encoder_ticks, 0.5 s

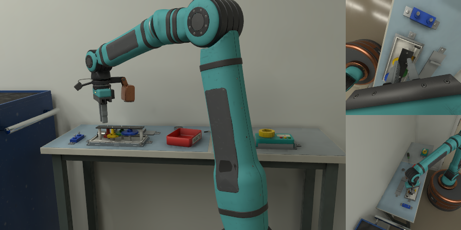R joints -50 6 100 0 74 110, 477 495 94, 0 0 -100, 86 51 0, 21. Camera -713 104 379, 97 10 -22, 10 -99 -2
1479,2114,3187,2047,2891,3295,21

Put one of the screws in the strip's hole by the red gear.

1454,2147,3145,2045,2897,3031,21
